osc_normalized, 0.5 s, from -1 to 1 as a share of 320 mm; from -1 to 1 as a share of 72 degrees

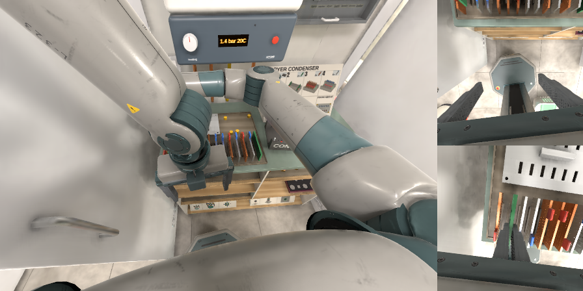R 578 98 125, 0 0 -100, -14 -99 0, 6. L 280 -1 233, 0 0 -100, 0 -100 0, 128. Camera 128 -16 632, 59 -14 -80, -22 -97 0

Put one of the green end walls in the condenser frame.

[-0.027, -0.382, 0.082, 0.000, -0.004, -0.019, 1.00, 0.000, -0.001, 0.000, 0.000, 0.000, 0.000, -1.00]
